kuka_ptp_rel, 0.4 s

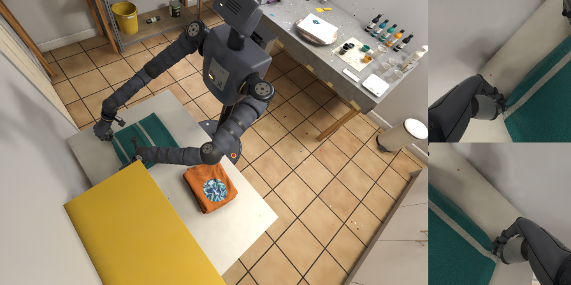R joints 46 21 -41 66 32 -62 17, 681 -184 17, -5 -1 -100, 98 17 -5, 0, tips 18 37 125, 21 52 126, 8 50 126, -13 47 121, -27 49 109. L joints 77 16 -106 62 57 -43 56, 677 66 17, -5 1 -100, -98 18 5, 0, tips 16 -39 125, 22 -52 126, 4 -49 126, -12 -47 122, -28 -49 109. Torso joints 695. Base. Camera 633 491 1040, -37 -28 -89, -79 60 13

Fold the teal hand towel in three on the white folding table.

R: PTP_REL {A1 -0.67, A2 1.50, A3 0.38, A4 4.63, A5 -0.15, A6 -2.81, A7 1.55}
R: GRIP(0.5)
L: PTP_REL {A1 1.38, A2 1.79, A3 0.36, A4 4.24, A5 -1.05, A6 -1.99, A7 1.88}
